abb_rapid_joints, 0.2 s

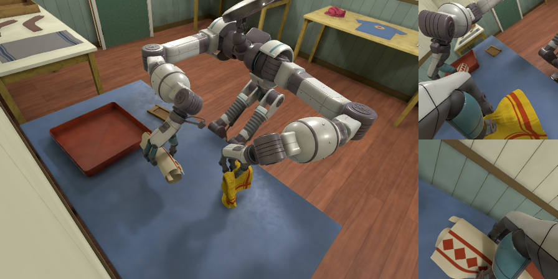R joints 126 0 -85 81 47 -90 82, 811 272 132, 9 -1 -100, 99 -5 9, 56, tips 22 15 153, 30 92 155, 5 91 155. L joints 142 82 -100 95 126 -81 -68, 635 496 146, 2 1 -100, -16 99 1, 1, tips 22 -38 153, 30 -59 154, 6 -60 154. Torso joints 292. Base. Camera 1109 855 877, -49 -52 -70, -77 63 8
T_ROB_R: MoveAbsJ [125.9,-0.5,-85.0,81.1,47.4,-90.2,82.4], vmax, fine, tool0;
T_ROB_R: g_MoveTo 55.9;
T_ROB_R: Set_thumb [21.5,15.3,153.5];
T_ROB_R: Set_index [30.0,92.5,154.7];
T_ROB_R: Set_middle [5.5,90.8,155.1];
T_ROB_L: MoveAbsJ [141.6,81.6,-99.6,95.4,126.1,-80.8,-68.1], vmax, fine, tool0;
T_ROB_L: g_MoveTo 1.4;
T_ROB_L: Set_thumb [21.6,-37.9,153.2];
T_ROB_L: Set_index [30.3,-59.3,153.9];
T_ROB_L: Set_middle [5.9,-60.1,154.3];
Set_torso [291.9];
Set_base [0.0,0.0,0.0];

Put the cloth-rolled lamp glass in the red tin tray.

T_ROB_R: MoveAbsJ [125.5,3.8,-84.5,82.2,47.3,-87.1,78.8], vmax, fine, tool0;
T_ROB_R: g_MoveTo 41.3;
T_ROB_R: Set_thumb [22.3,36.1,151.5];
T_ROB_R: Set_index [29.9,80.5,152.7];
T_ROB_R: Set_middle [5.7,82.8,153.1];
T_ROB_L: MoveAbsJ [142.9,79.9,-98.7,95.0,126.4,-82.0,-65.7], vmax, fine, tool0;
T_ROB_L: g_MoveTo 0.0;
T_ROB_L: Set_thumb [22.7,-55.8,148.2];
T_ROB_L: Set_index [28.8,-50.1,150.1];
T_ROB_L: Set_middle [6.8,-54.6,152.1];
Set_torso [293.8];
Set_base [-0.1,0.1,0.0];
